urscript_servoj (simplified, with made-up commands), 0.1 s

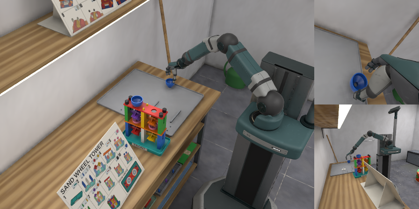R joints 110 59 78 5 13, -162 -664 82, 12 -7 -99, -51 -86 0, 72, tips 15 4 125, 21 90 125, 4 90 125. Torso joints 674. Base. Camera 1272 234 1332, -62 -43 -66, -59 81 3
servoj([1.9250, 1.0312, 1.3588, 0.0921, 0.2280])
rq_move(65)
set_thumb([0.015, 0.004, 0.125])
set_index([0.021, 0.090, 0.125])
set_middle([0.004, 0.090, 0.125])
set_torso([0.674])
set_base([0.000, 0.000, 0.0000])

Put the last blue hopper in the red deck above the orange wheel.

servoj([1.9231, 1.0486, 1.3485, 0.0851, 0.2294])
rq_move(64)
set_thumb([0.015, 0.004, 0.124])
set_base([0.000, 0.000, -0.0004])
